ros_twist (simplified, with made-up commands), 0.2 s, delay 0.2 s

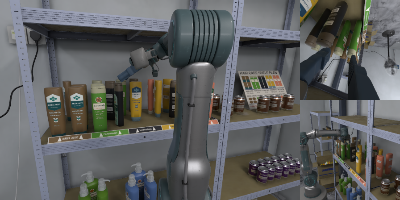R 433 100 1268, 28 77 -57, -94 34 0, 53. Base. Camera -296 193 1333, 93 -29 -22, -29 -96 1

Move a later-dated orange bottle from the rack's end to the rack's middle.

twist: {linear: {x: 0.012, y: -0.111, z: 0.001}, angular: {x: 0.00, y: -0.04, z: -0.68}}
gripper: {position: 0.053}
cmd_vel: {linear: {x: 0.000, y: 0.000}, angular: {z: 0.00}}
